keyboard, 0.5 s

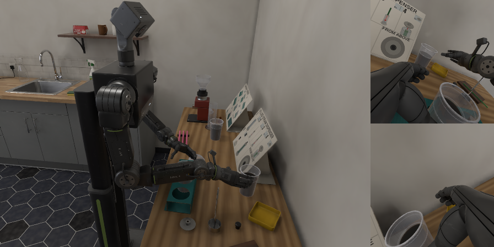R 261 649 842, 64 41 65, 72 -3 -69, 81, tips 13 -21 98, 18 100 99, 4 100 100, -11 100 96, -24 97 79. L 7 669 985, 6 33 -94, -100 1 -6, 81, tips 13 19 98, 17 -98 99, 3 -99 100, -11 -99 97, -23 -95 81. Base. Camera 808, 1 43 90, 100 -2 0

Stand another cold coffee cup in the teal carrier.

R> d6 f12 w4 i1 e1
